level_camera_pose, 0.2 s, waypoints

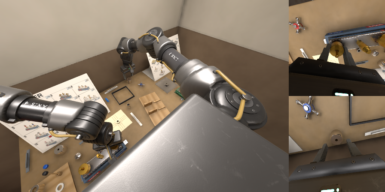R -139 560 653, -9 99 11, -76 0 -65, 61. L -152 535 100, 0 100 0, -95 0 -30, 40. Base. Camera 635, 0 79 61, 100 0 0
R465640413491599511424500435061 L462634275500600500405500470040 B500500500

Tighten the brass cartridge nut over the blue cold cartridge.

L462634275500600500404500471030
